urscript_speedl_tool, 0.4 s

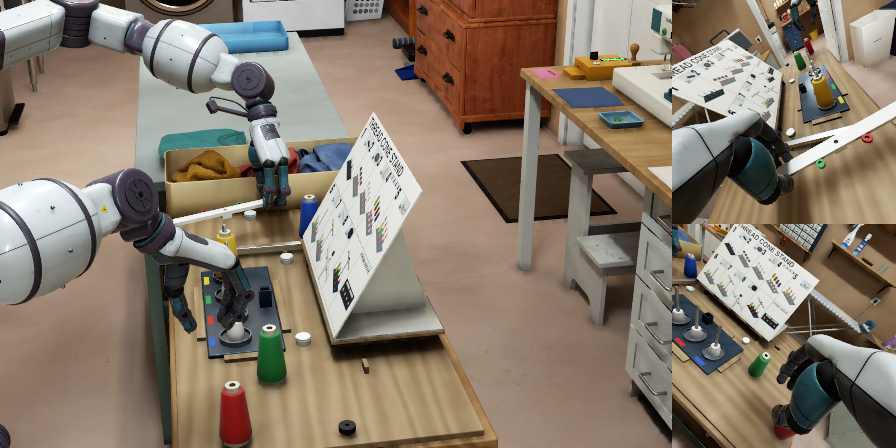R -212 785 1403, 0 100 0, 93 0 36, 35, tips 21 30 153, 34 85 155, 9 86 155. L -162 871 2074, -3 100 -1, -48 -1 88, 16, tips 21 -40 153, 34 -76 154, 9 -76 154. Base. Camera 971, -1 41 91, 100 2 0

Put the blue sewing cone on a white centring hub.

speedl(in_tool([0.000, 0.000, 0.000, 0.00, 0.00, 0.00]), a=5) # right
rq_move(181) # right
set_thumb([0.000, 0.000, 0.000]) # right
set_index([0.000, 0.000, 0.000]) # right
set_middle([0.000, 0.000, 0.000]) # right
speedl(in_tool([-0.030, 0.047, 0.146, 0.00, 0.00, 0.00]), a=5) # left
rq_move(253) # left
set_thumb([0.000, 0.000, 0.000]) # left
set_index([0.000, 0.000, 0.000]) # left
set_middle([0.000, 0.000, 0.000]) # left
set_base([0.000, 0.000, 0.000])
